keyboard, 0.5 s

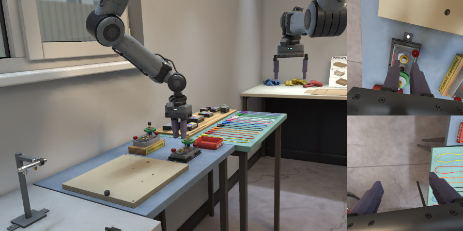R 453 140 1260, 0 100 0, -92 0 40, 94. L 6 341 1201, 0 100 0, -86 0 50, 24. Base. Camera 1239, -1 21 98, 100 6 0

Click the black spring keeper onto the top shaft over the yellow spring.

L> a65 f5 s93 q7 z2
